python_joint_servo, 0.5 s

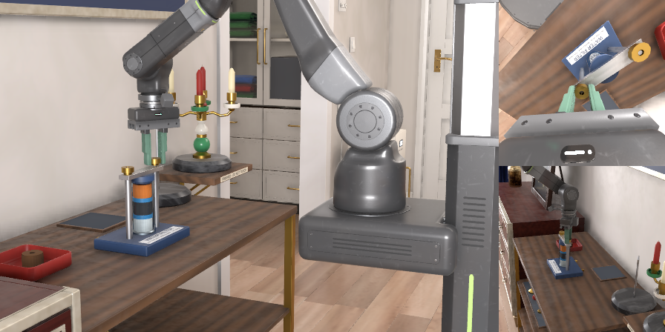R joints -5 41 85 -1 53 -141, 591 -20 187, 0 -1 -100, 55 84 0, 25. Torso joints 438. Base. Camera -297 1435 476, 40 -90 -18, -91 -41 0
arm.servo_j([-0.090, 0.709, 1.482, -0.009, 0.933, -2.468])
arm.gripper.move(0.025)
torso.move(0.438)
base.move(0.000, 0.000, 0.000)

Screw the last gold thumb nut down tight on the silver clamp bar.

arm.servo_j([-0.090, 0.711, 1.476, -0.005, 0.943, -1.402])
arm.gripper.move(0.000)
